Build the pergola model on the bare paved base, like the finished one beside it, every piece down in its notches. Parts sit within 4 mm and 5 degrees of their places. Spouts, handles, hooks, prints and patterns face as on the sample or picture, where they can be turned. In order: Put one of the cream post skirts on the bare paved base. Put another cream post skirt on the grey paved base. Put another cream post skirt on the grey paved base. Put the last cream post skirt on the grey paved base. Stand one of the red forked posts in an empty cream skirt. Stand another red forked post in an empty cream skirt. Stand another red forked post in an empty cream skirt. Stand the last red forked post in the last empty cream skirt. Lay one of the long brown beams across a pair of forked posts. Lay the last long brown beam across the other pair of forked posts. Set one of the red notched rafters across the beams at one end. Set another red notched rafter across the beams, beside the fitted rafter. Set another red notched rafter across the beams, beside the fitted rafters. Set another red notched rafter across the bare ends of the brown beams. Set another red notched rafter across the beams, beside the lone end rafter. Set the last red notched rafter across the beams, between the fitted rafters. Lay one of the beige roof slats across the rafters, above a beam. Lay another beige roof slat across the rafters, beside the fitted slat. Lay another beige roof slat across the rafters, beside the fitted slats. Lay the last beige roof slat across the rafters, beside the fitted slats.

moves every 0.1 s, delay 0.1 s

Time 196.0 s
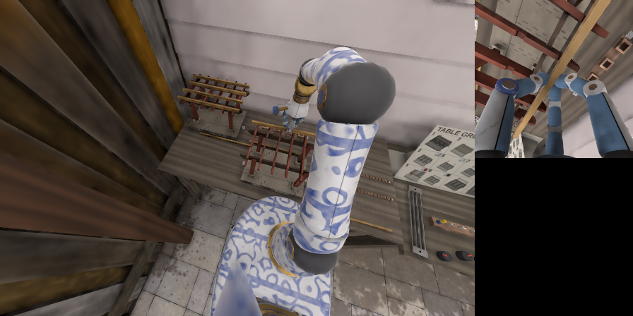C561 R555642365499600492529508595006t500484647i508505645m494506646e542544299

R500506501498501500500
R500509501498501500500
R500509501499501500500
R500507499
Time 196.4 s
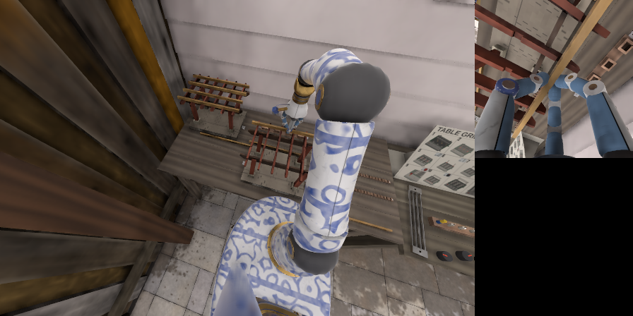C561 R555644366499600490530510595006t500484647i508505645m494505646e542546300

hold
hold
hold
Rt500504498i498498499m502497498
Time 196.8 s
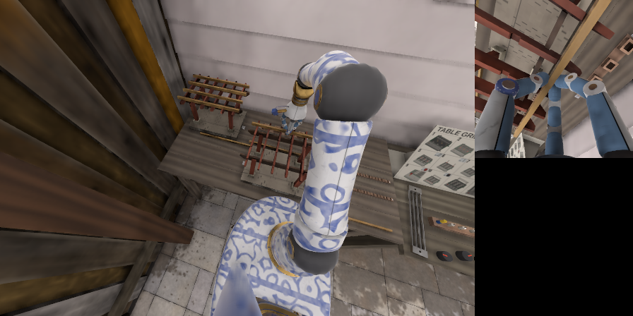C561 R555646366499600490531510595006t500484647i508505645m494505646e542546301

Rt500501500i499500500m501500500
Rt500499500i501500500m499500500
Rt500498500i502501500m498501500
Rt500498500i502501500m498501500
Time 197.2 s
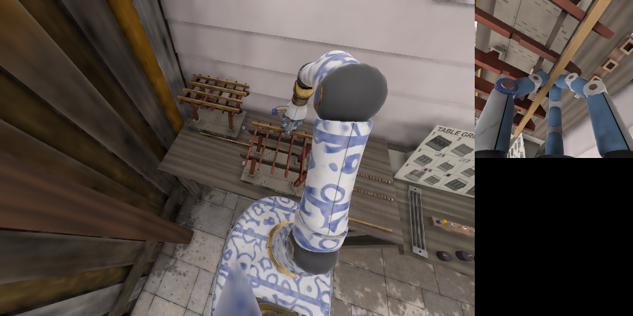C561 R555646366499600490531510595009t500483647i508506645m493506646e542546301

Rt500497500i503501500m497501500
Rt500497500i504502500m496501500
Rt500499499i504502500m494502500
Rt500501500i504502501m494502501
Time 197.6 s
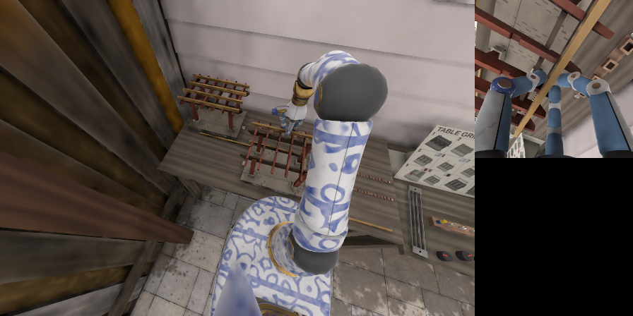C561 R555646366499600490531510595014t500480647i511507645m490507646e542546301

Rt500502500i504501501
R500495500t500501500i503501501m497501500
R500485500
R501477503
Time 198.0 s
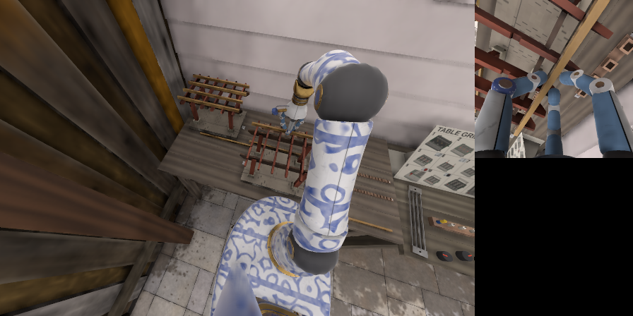C561 R555645366499600490530510595020t500481647i515509646m485509647e542546301

R503476508m499500500
R506487517499500501500
R509505526498500501500
R511524532497500501500
